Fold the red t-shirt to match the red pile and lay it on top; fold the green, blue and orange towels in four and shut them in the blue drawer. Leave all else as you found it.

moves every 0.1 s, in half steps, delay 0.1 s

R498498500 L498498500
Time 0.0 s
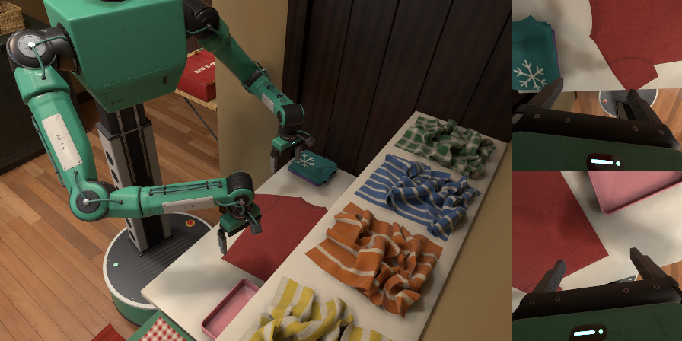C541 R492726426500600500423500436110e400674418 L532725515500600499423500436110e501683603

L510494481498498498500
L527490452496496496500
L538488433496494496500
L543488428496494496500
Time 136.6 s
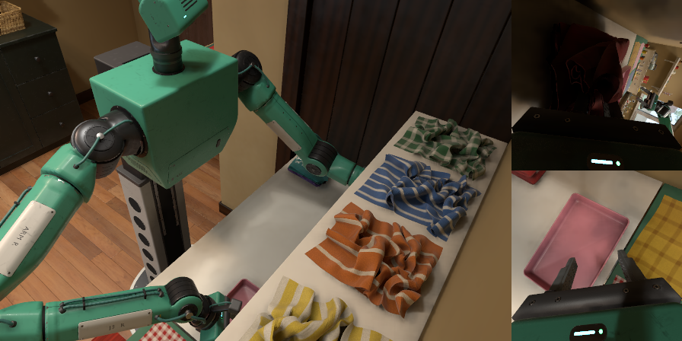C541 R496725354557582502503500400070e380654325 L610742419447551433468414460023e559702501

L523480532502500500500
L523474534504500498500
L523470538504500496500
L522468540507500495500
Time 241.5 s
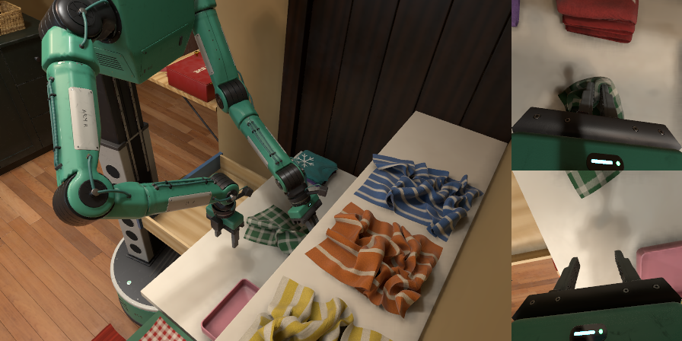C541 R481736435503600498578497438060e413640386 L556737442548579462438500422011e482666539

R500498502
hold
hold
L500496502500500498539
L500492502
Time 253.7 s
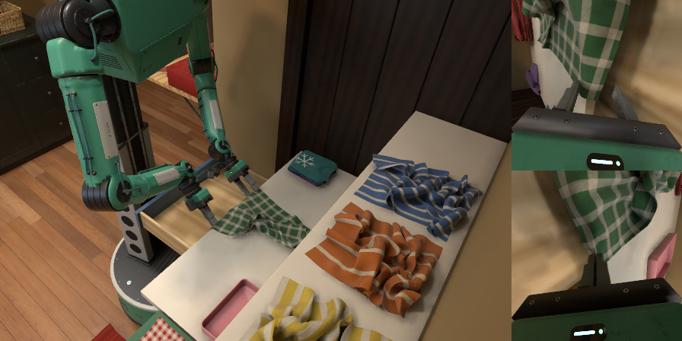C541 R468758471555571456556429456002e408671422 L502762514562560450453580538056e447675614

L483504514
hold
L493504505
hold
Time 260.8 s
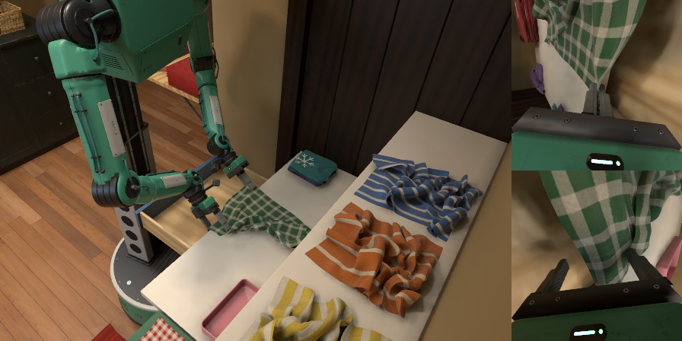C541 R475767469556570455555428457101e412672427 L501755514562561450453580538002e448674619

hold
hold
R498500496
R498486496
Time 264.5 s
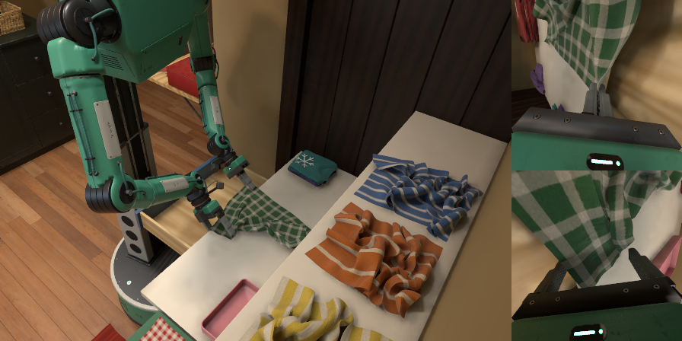C541 R476760463553573458557432455105e410668418 L501755514562561450453580538002e448674619

R474458522
R483476514
hold
hold
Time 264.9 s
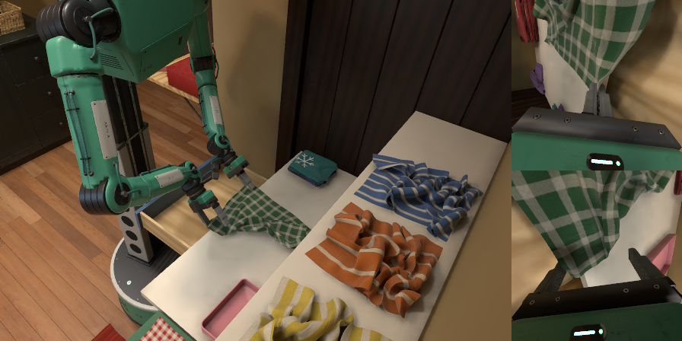C541 R472754465553573458558432455105e409667416 L501755514562561450453580538002e448674619

hold
hold
R496504502495500493490
R494508501487500485478
R494510503486500481500
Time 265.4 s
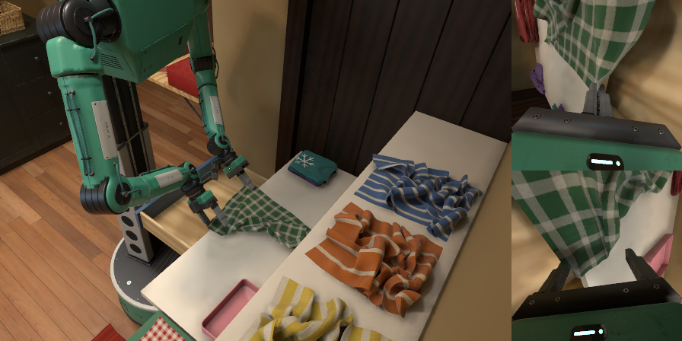C541 R472756466559566454552425459083e408669419 L501755514562561450453580538002e448674619

R496508504488500483488
R496504502489502485500
R494502501491500489488
R494498503493500493500
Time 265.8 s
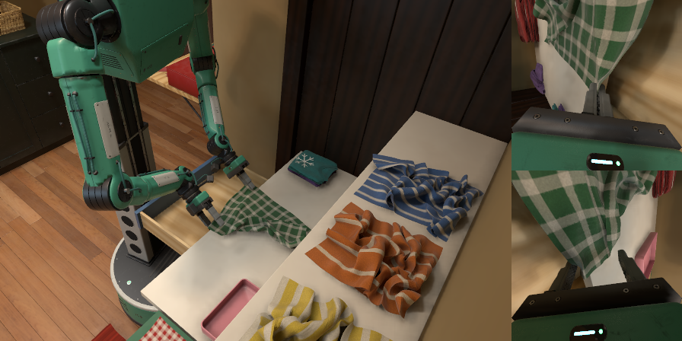C541 R471757466564557449545418464059e407672424 L501755514562561450453580538002e448674619

R493492505494500495488
R491492507498500498500
R493492505500500498489
R489494505
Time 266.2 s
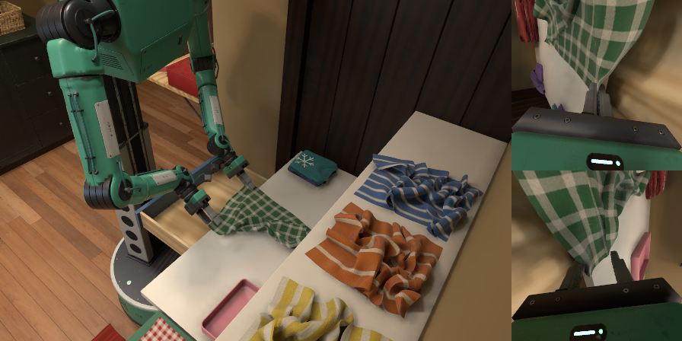C541 R469755467566554448543416466036e407672425 L501755514562561450453580538002e448674619

R491494505500500500494
R491498505
hold
hold
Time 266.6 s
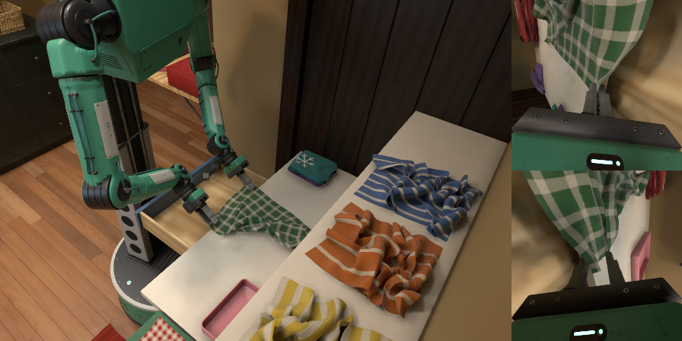C541 R468755468566555448543416466030e406672425 L501755514562561450453580538002e448674619

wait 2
R494500501496500496495
R492500503493500491489
R489500505491500489500e502508518
R489500505493500489495e504508518
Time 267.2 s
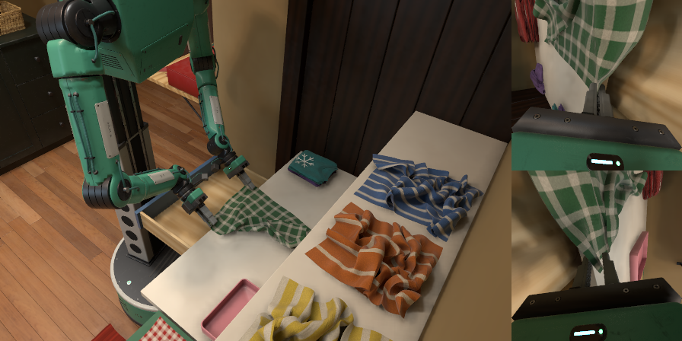C541 R467755469568550446540413469020e406674428 L501755514562561450453580538002e448674619

R491502505495500491500
R494504503496500496500
R496502502498500498500
hold
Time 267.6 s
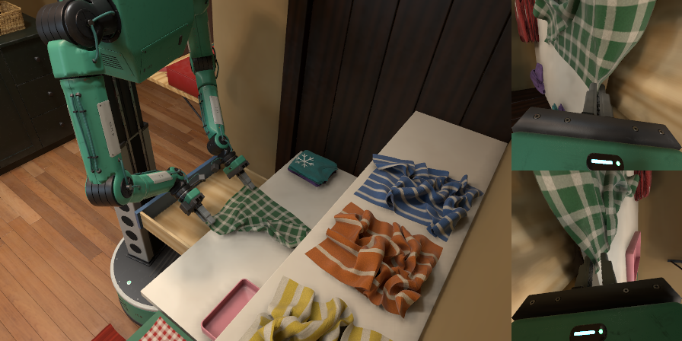C541 R466756469570544444535410473015e406675431 L501755514562561450453580538002e448674619

hold
hold
R498502502500500500486
R496504502
hold
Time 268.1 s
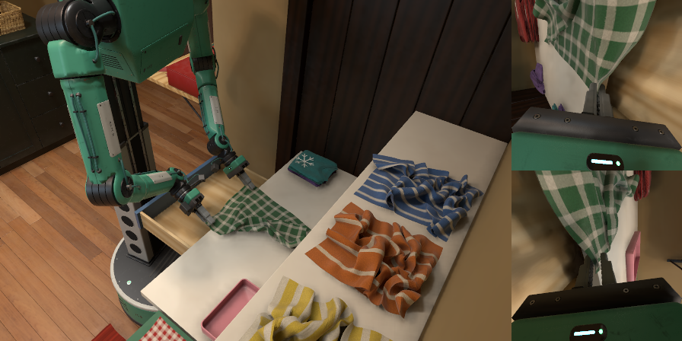C541 R466757470570544444535410473002e406675431 L501755514562561450453580538002e448674619

hold
hold
R507472491502500502500 L505472492
R516444481504498504500 L511444487500498500500
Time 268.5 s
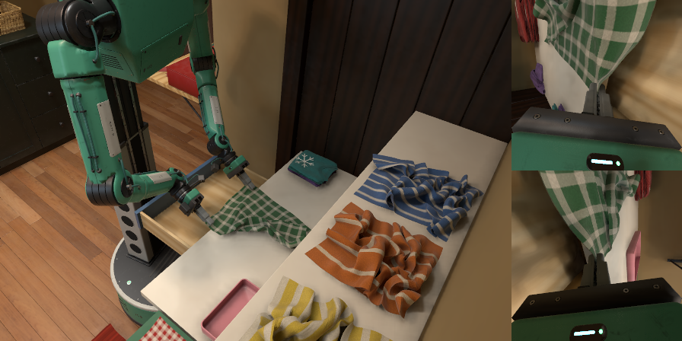C541 R467753468570546445536411472002e406674429 L502751513562560451453580538002e448673619

R518432476503498506500 L516436483500496500500
R518432476504496504500e507470442 L516436483500496500500
R518434478504496504500e509470445 L514436483
R518434478504498504500e507470448 L516436483500498500500
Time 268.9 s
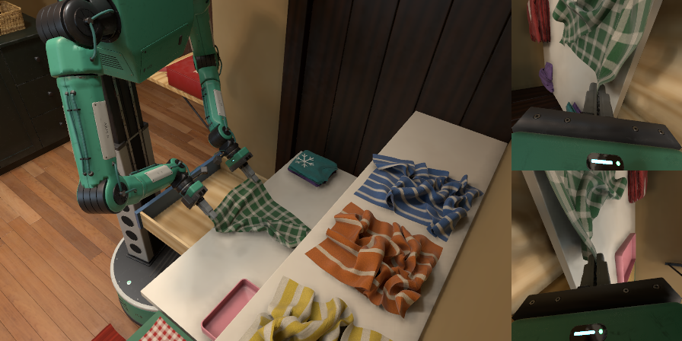C541 R471740464569550448540413470002e407667416 L505739510563561452452579537002e452672621

R518434478504498504500e504470452 L515436485500498502500
R518434478503498506500e504468454 L514436483502498502500
R518434478503498506500e504468456 L514436483502496500500
R516438479504498504500e504470460 L513440485
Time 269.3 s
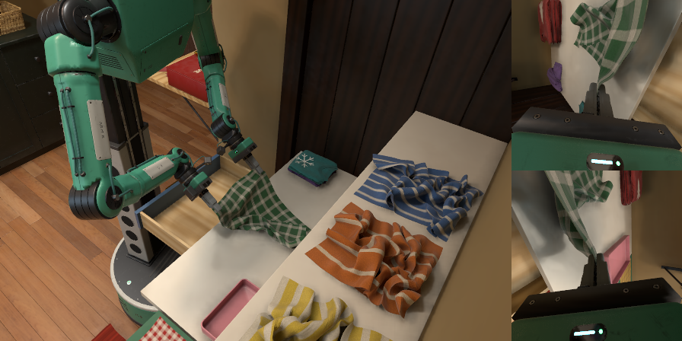C541 R475724458567556451545417468002e407661406 L510723506564562454450579536002e457672621

R507462489502498502500e502480476 L507464491
hold
R498498502
L498498502
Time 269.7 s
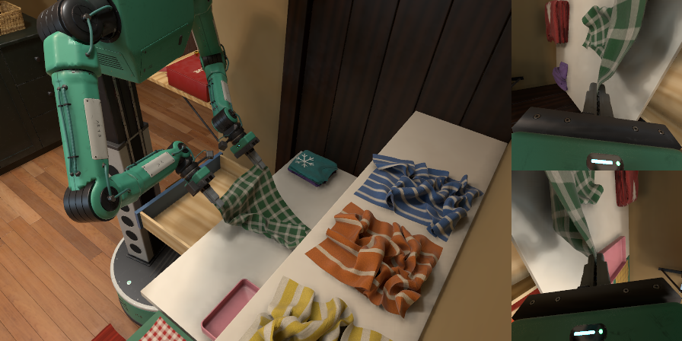C541 R476721457567556452546417468002e408658403 L510720505564562454450579536002e458672621

hold
B499497503
B495486512
L498498500 B490472524
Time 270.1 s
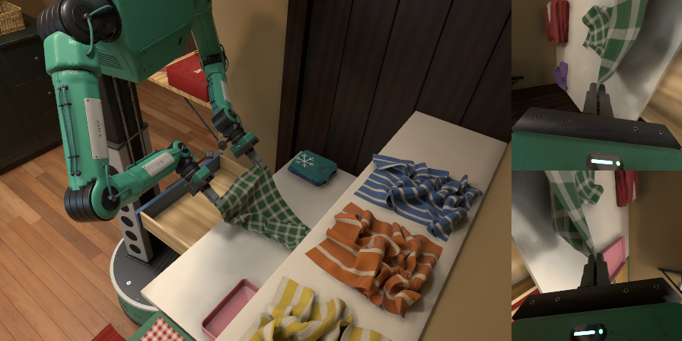C541 R476721457568556453547417469002e408658401 L510720506564562455449579535002e455672620

B487460535
B484451542
B483447546
B483447546
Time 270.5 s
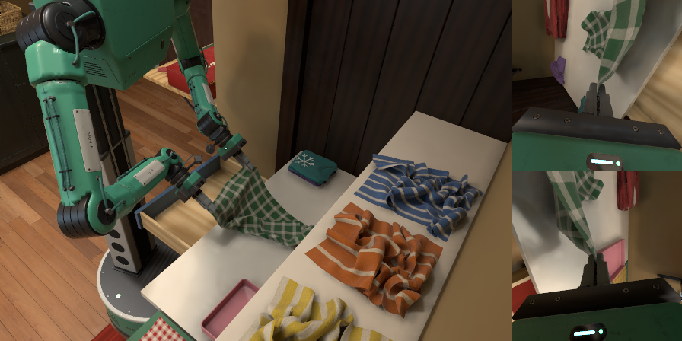C541 R469721449574556462550417474002e409658386 L496720501570562463446579529002e430672609

B485451543
B487460535
B490471525
B495486512
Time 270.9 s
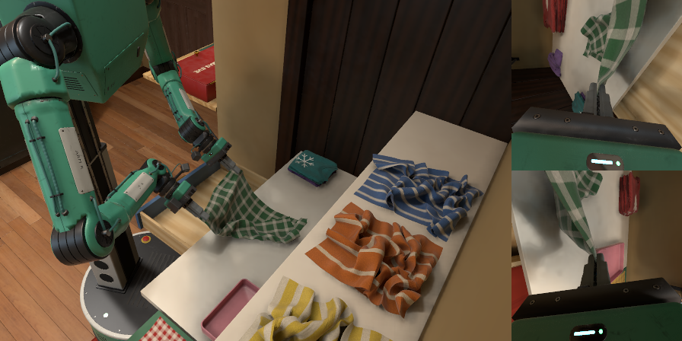C541 R465721442577556470552417480002e413658374 L487720497573562471443579523002e409672597

hold
hold
hold
hold
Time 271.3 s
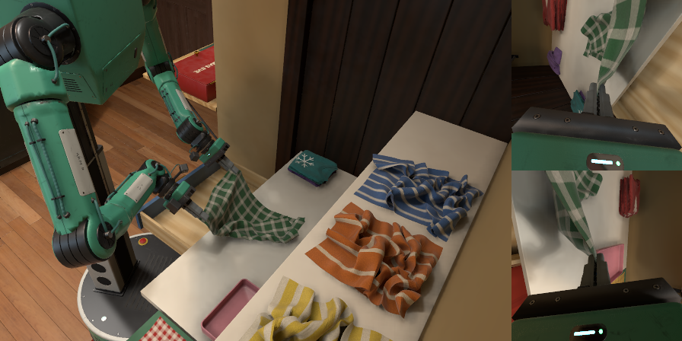C541 R466721443577556470552417480002e413658373 L487720498573562471443579523002e408672597

hold
hold
hold
hold
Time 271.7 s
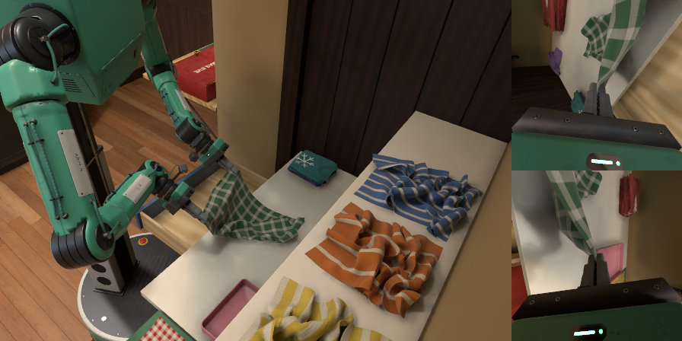C541 R465721442577556470552417480002e413658373 L486720497573562472443579523002e408672597

hold
hold
hold
Le512498503
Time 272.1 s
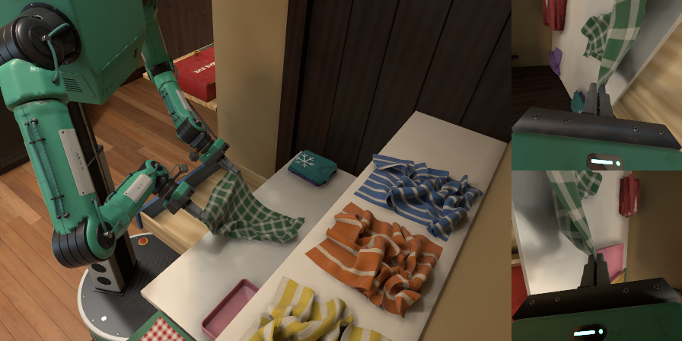C541 R466721443577556470552417480002e413658373 L487720498573562472443579523002e408672597

L498498500e547490516
Le578480525
Le588476524
Le589474518
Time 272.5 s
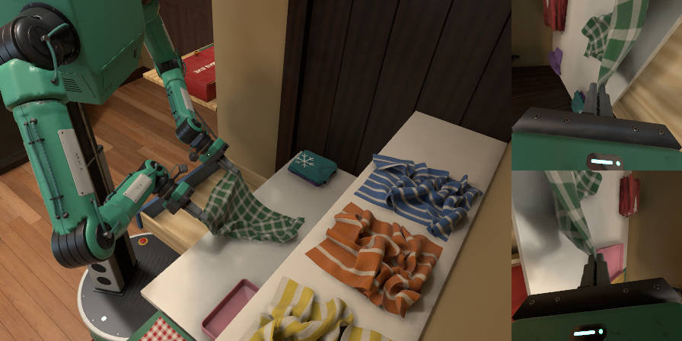C541 R466721443577556470552417480002e413658373 L487720498574561472443579523002e421668601

L500498502e587472512
Le586468506
L498498500e584468500
Le585468496
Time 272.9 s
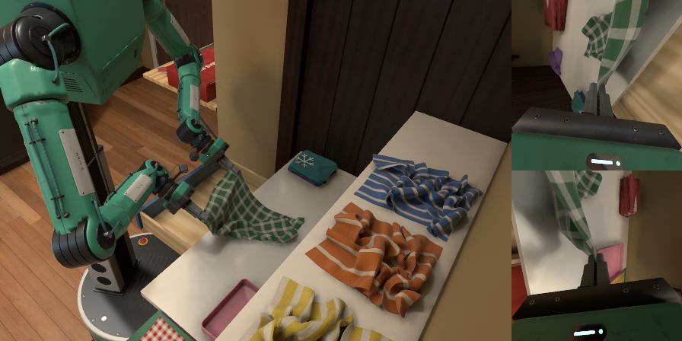C541 R466721443577556470552417480002e413658373 L486720498573562471443579523002e440661603

Le583466490
Le580464483
Le578462477
L498498498e577462473
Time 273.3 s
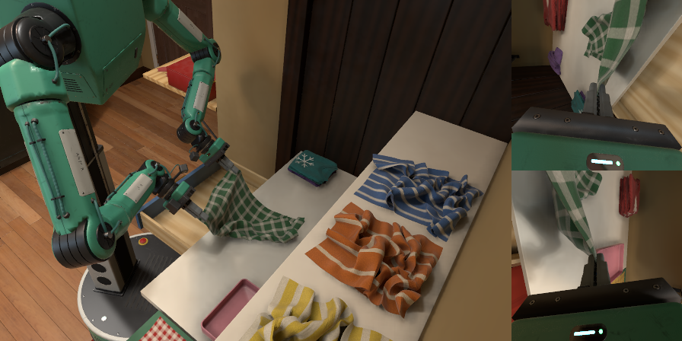C541 R466721443577556470552417480002e413658373 L486720498573562471443579523002e458654600

L500496498500498500500e575460467
Le574458463
L498498500500500500500e570456456
Le569456450
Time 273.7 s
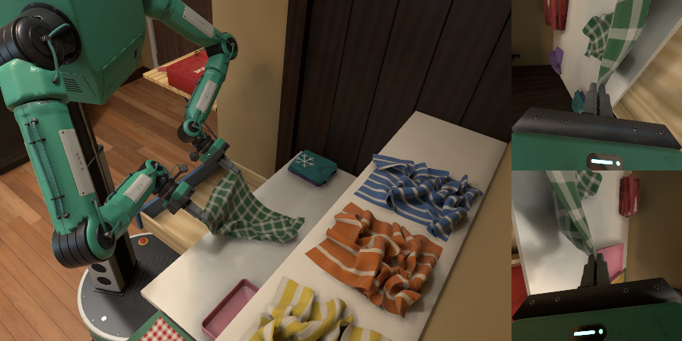C541 R466721443577556470552417480002e413658373 L486720498573561471443579522002e474644592

Le565454444
L500498498e562452437
Le559452431
L498498500e555452425
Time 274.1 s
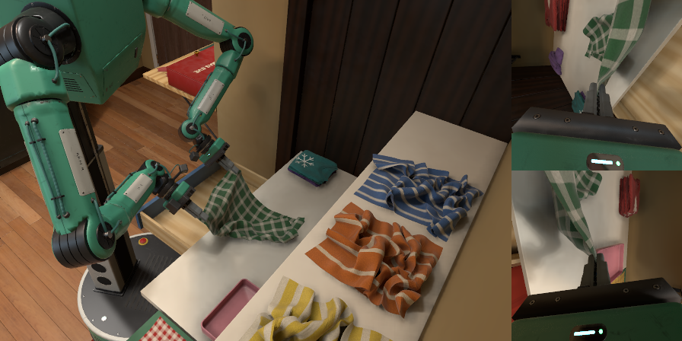C541 R466721443577556470552417480002e413658373 L487720498573562471443579523002e487634579

Le548452420
Le535460431
L498498500
hold
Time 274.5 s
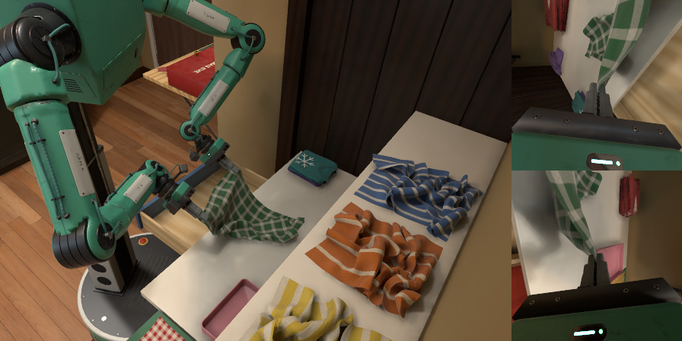C541 R466721443577556470552417480002e413658373 L487720498573562472442578523002e495626566

hold
hold
R513464493502494504500 L500464498501492506500e497494534
R528430484503488510500 L502430496503486514500e492492568
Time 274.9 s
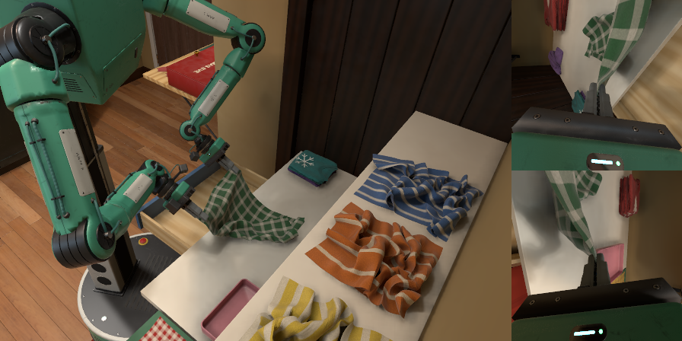C541 R467718442577557472554418481002e413656371 L487717498573564474440577522002e494626569

R534416483505484513500 L504418496504484516500e487494571
R534420485503482510500 L504420496503484514500e494488546
R534422485503482510500 L502422496502484516500
R534424485503484510500 L501426494502484516500
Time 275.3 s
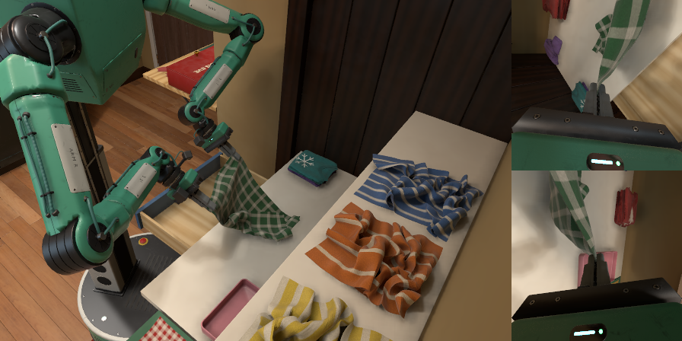C541 R474700438574565483563424486002e417643359 L488700497566573484429568516002e494622579

R536428485501482510500 L499428494502482516500
R535432487501480510500e520434462 L497430494502480516500e515470491
R535434489501480510500e519432464 L494434495502480516500e520464482
R535436491501480510500e515434469 L494438495501480514500e520462482
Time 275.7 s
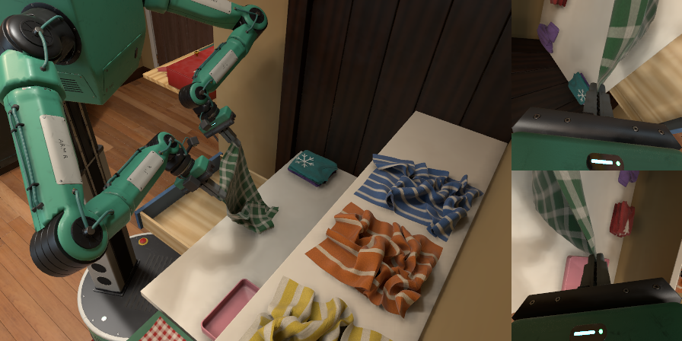C541 R483685435571570494570429494002e421629351 L488685495558581495419558507002e497615578

R535440491501480508500e513438473 L492442495501478514500e513472485
R535448493499480508500 L488448495501480516500e509482491
R535452495499478508500 L488452495499480516500
R534454497499478510500 L490456495499478514500
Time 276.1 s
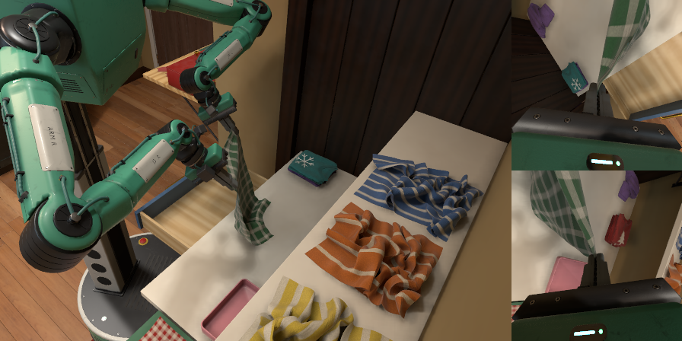C541 R491674433566575505575434506002e423616345 L486673494548587503413548493002e499611575

R532460497499478508500 L488460495499476514500
R534462499497476508500 L487462493497476514500e509480485
R536462501497474508500 L485464491497476514500e516460479
R536462503497474508500 L483464488497474514500e516458477
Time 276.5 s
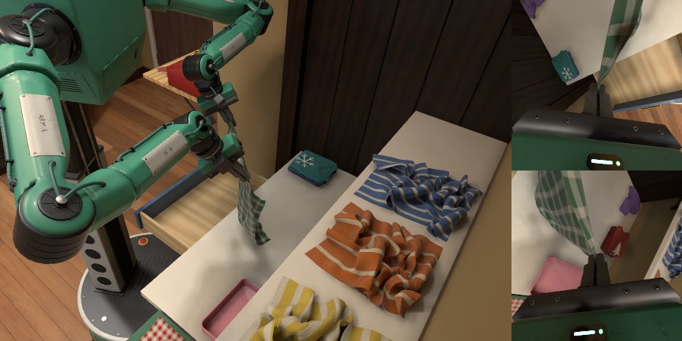C541 R499665433559579515577439520002e425606343 L484665492538592509411539477002e501606571

R536464505497474506500 L483464488495474516500e512458481
R533466507497474506500 L481466488495474514500e512458483
R533468509497472506500 L481468488495472512500e510458479
R535470513497472506500 L481472486493470511500e507464485
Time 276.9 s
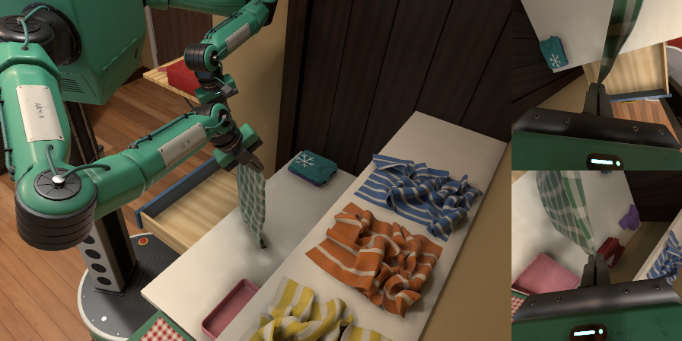C541 R507658434551582525574443537002e429598343 L480657489526596513414529457002e504597566

R535472515495470506500 L480472482491470513500e503482488
R533476517495470506500 L480476482493470513500e501498488
R532478519495470506500 L480478482491470511500
R532478521496468504500 L480482480491470509500
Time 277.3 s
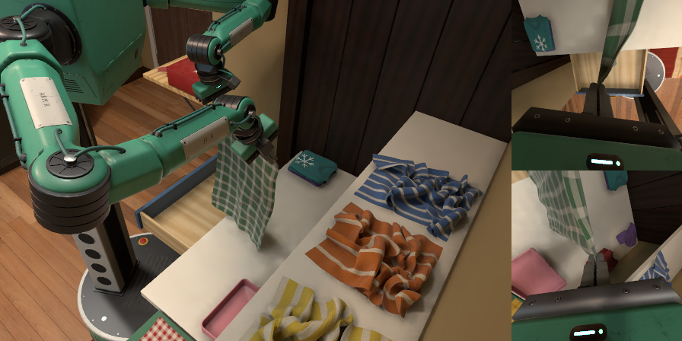C541 R515653437540585533566448554002e437592346 L476652484514598512425518437002e505595564

R530482525496468502500 L480486478491468509500
R526486525498470502500 L482488476491470507500
R513492515498480502500 L487492487494482503500
R501496506 L494496497498494502500
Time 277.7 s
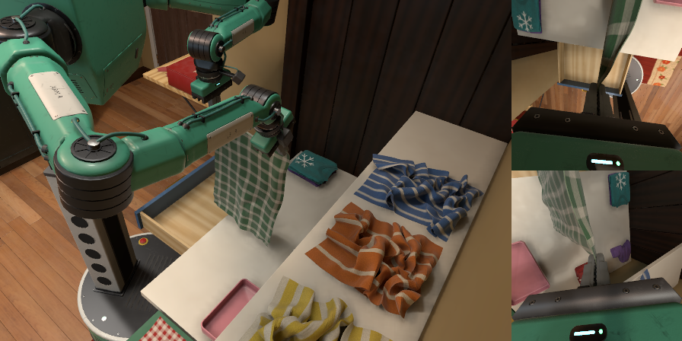C541 R521650441531587539554450568002e443590350 L473650479507599508438510422002e504598561

hold
hold
hold
hold
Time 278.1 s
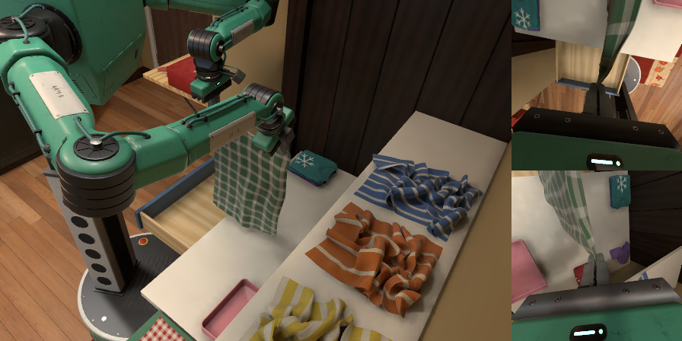C541 R521650441531587539554450568002e443590350 L473650479506599508438510422002e504598561

R500500502 L498500504
L498500504
hold
hold
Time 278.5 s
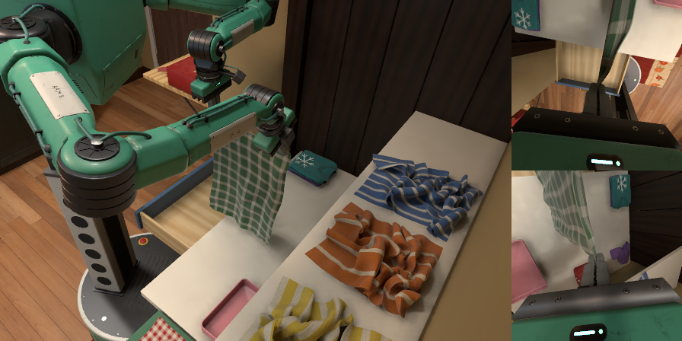C541 R521651441531587539554450568002e443590350 L473650480506599508438510422002e504598561

hold
hold
hold
hold
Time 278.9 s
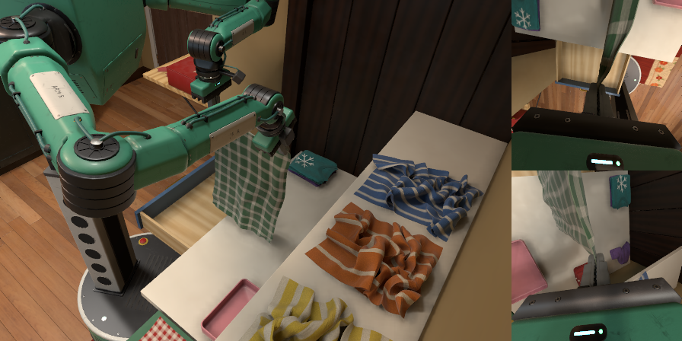C541 R521651441531587539554450568002e443590350 L473650480506599508438510422002e504598561

hold
hold
hold
hold
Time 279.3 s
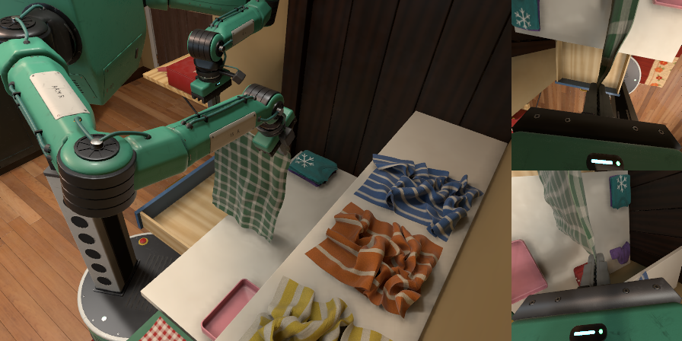C541 R521651441531587539554450568002e443590350 L473650480506599508438510422002e504598561

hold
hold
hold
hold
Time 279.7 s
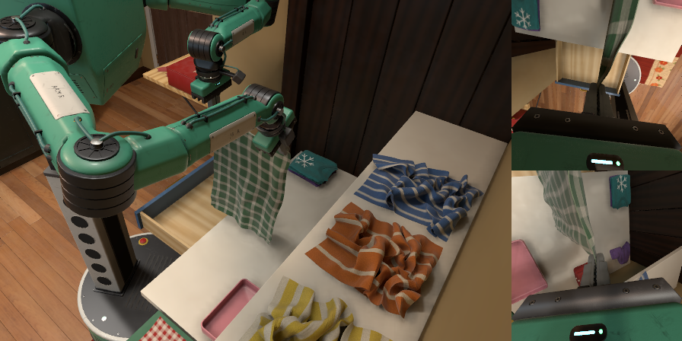C541 R521651441531587539554450568002e443590350 L473650480506599508438510422002e504598561

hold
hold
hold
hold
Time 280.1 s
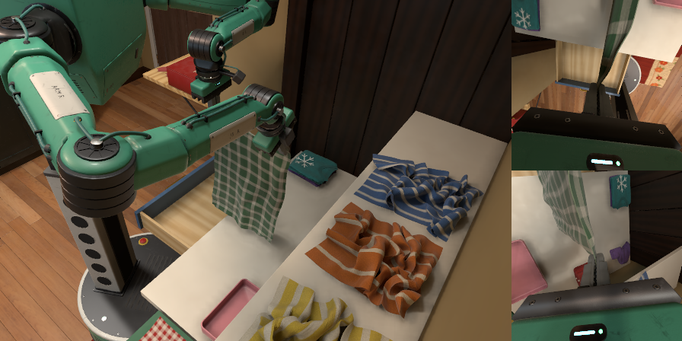C541 R521651441531587539554450568002e443590350 L473650480506599508438510422002e504598561

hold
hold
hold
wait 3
R495498506 L495512506
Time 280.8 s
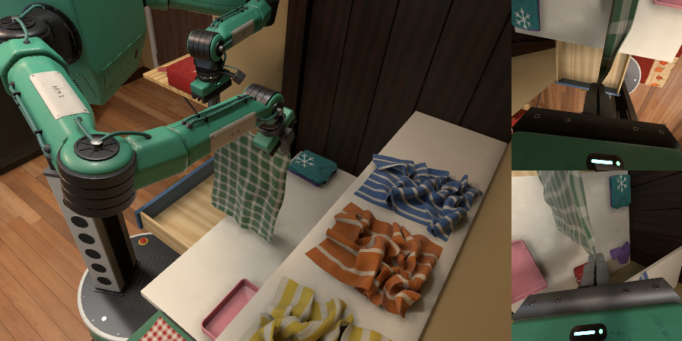C541 R521651441531587539554450568002e443590350 L473650480506599508438510422002e504598561

R493498507 L493522507
R493502507 L493522507
R493506505 L495518506
R495512506 L497518506
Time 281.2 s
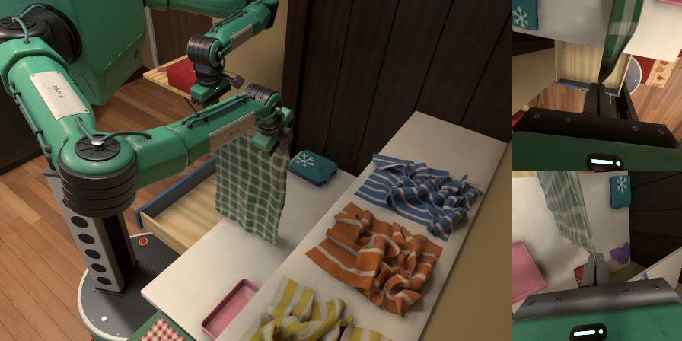C541 R520651442531587539554450568002e443591351 L472655481506599508438510422002e504601562

R499516508e509502507 L499518508
R507520513 L505520513500498498500
R512522519 L510524519502498498500
R516528528500500498500 L516528528502500498500
